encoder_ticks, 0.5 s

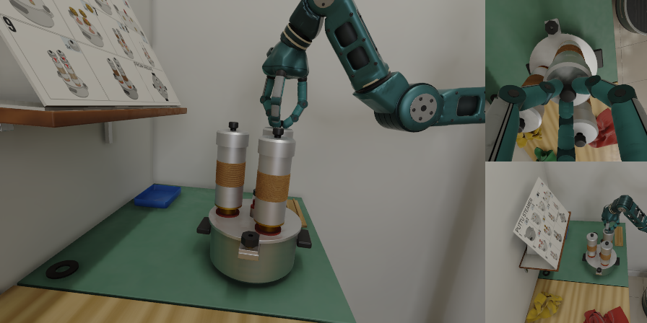R joints -8 75 65 -36 -109 -146, 663 19 311, 4 -2 -100, -68 74 -4, 14, tips 0 -13 152, 15 8 152, -14 8 152. Torso joints 576. Base. Camera 719 571 341, 3 -97 -22, -100 -4 7
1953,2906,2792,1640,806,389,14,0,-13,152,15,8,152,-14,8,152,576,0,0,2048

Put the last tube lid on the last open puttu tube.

1953,2892,2799,1641,812,393,20,0,-16,152,18,10,152,-17,10,152,576,0,0,2048
